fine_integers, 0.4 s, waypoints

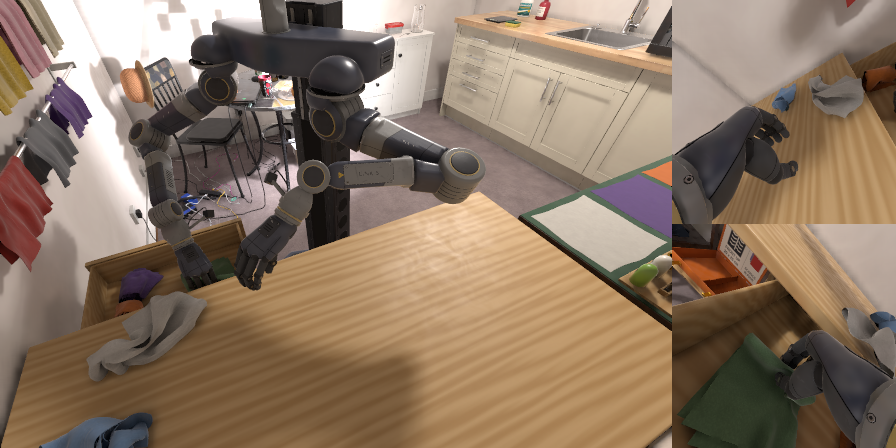R 412 -35 695, 1 5 -100, 25 97 5, 0, tips 16 40 122, 21 55 125, 4 56 124, -12 52 122, -28 54 109. L 410 229 923, 25 -4 -97, -95 15 -26, 39, tips 14 -20 124, 21 -74 126, 4 -74 125, -13 -75 122, -28 -77 110. Base. Camera 652 627 1449, -59 -45 -67, -58 81 -3
41229,-3463,69455,3997,31095,818,38,1558,4019,12221,2063,5530,12456,415,5584,12447,-1239,5157,12195,-2764,5416,10947,41036,22938,92308,-19235,22498,-2993,3928,1447,-1974,12449,2150,-7380,12571,420,-7424,12545,-1287,-7494,12202,-2802,-7698,10950,0,0,0

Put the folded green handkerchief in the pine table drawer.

41283,-3405,69643,4000,31096,822,1406,1451,3141,12459,2068,6164,12585,414,6183,12554,-1239,6035,12140,-2763,6188,10946,41040,22913,92312,-19229,22494,-2990,3972,1461,-2012,12450,2145,-7344,12567,396,-7449,12542,-1281,-7421,12198,-2797,-7717,10949,-1,-3,-2
